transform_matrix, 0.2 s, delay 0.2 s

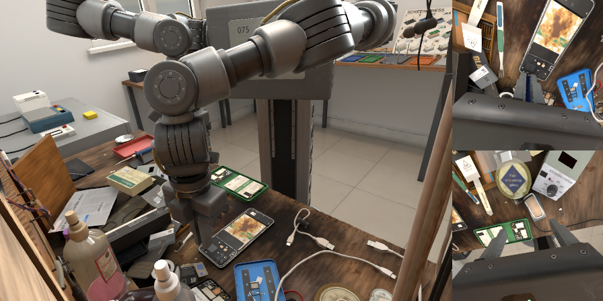R 370 -140 92, 0 0 -100, -41 -91 0, 88. L 600 -8 43, 0 0 -100, 22 98 0, 8. Base. Camera 912 215 425, -80 -39 -47, -38 92 -11
right matrix: 0.913 -0.407 0.000 0.370 -0.407 -0.913 0.001 -0.140 0.000 -0.001 -1.000 0.092; gripper: 0.088
left matrix: -0.975 0.222 0.000 0.600 0.222 0.975 0.000 -0.008 0.000 0.000 -1.000 0.043; gripper: 0.008
base: 0.000 0.000 0.000

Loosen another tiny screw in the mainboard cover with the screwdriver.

right matrix: 0.913 -0.407 0.000 0.371 -0.407 -0.913 0.001 -0.140 0.000 -0.001 -1.000 0.092
left matrix: -0.588 0.809 -0.006 0.601 0.809 0.588 0.003 -0.008 0.006 -0.003 -1.000 0.044; gripper: 0.000
